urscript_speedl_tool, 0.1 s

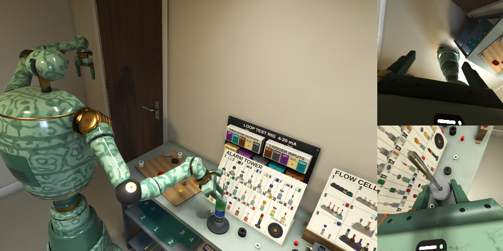R 186 760 760, 66 74 -10, -13 -1 -99, 49. L -650 436 1466, 0 100 0, 91 0 -40, 110. Base. Camera 943, 2 46 89, 100 -4 0

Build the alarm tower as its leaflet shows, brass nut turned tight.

speedl(in_tool([0.000, 0.000, 0.000, 0.00, 0.00, 0.00]), a=5) # right
rq_move(107) # right
speedl(in_tool([0.000, 0.000, 0.000, 0.00, 0.00, 0.00]), a=5) # left
rq_move(0) # left
set_base([0.000, 0.000, 0.00])
